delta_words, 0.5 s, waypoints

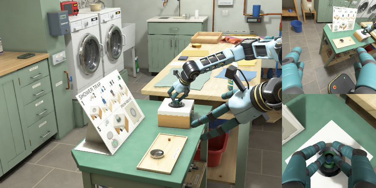R 153 600 1574, -30 81 50, 87 1 50, 13, tips 19 -15 131, 19 15 131, -19 15 131, -19 -15 131. L 168 322 715, -51 54 67, 68 -23 70, 112, tips 19 66 131, 19 -66 131, -19 -66 131, -19 66 131. Base. Camera 726, -1 34 94, 100 4 0

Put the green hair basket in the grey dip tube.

R right 0 open 10t500495500i500505500m500502499r500498498 L near 1 B500500500
